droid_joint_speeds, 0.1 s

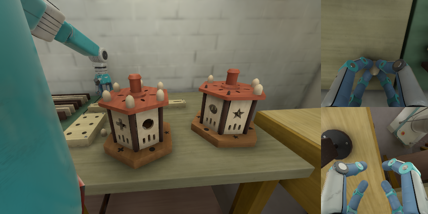R joints 80 74 -58 117 102 -97 -25, 420 -285 234, -1 -1 -100, 5 100 -1, 39, tips 0 -26 123, 26 0 123, 0 26 123, -26 0 123. L joints 39 87 -74 42 121 -65 -30, 326 788 18, -2 2 -100, -97 -23 1, 11, tips 0 12 122, 12 0 123, 0 -13 122, -12 0 122. Torso joints 429. Base. Head 52 24. Camera 155 72 257, 56 72 -42, 78 -62 -2

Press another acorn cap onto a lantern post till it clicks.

[0.00, 0.01, 0.00, 0.01, 0.00, 0.00, 0.00, 0.69, 0.000, 0.000, 0.000, 0.000, 0.000, 0.000, 0.000, 0.000, 0.000, 0.000, 0.000, 0.000, 0.05, 0.18, 0.02, 0.20, -0.04, -0.06, 0.08, 1.00, 0.000, 0.000, 0.000, 0.000, 0.000, 0.000, 0.000, 0.000, 0.000, 0.000, 0.000, 0.000, 0.000, 0.000, 0.000, 0.00, 0.00, 0.00]
